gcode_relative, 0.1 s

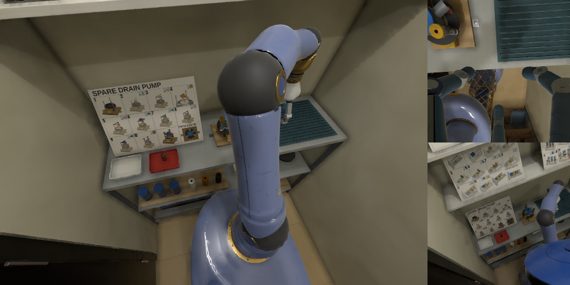R 426 -189 218, 0 -2 -100, -51 -86 1, 80, tips 0 -48 146, 41 24 146, -41 24 147. Base. Head -11 55. Camera 11 138 674, 57 -11 -82, -18 -98 0

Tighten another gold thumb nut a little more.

M2
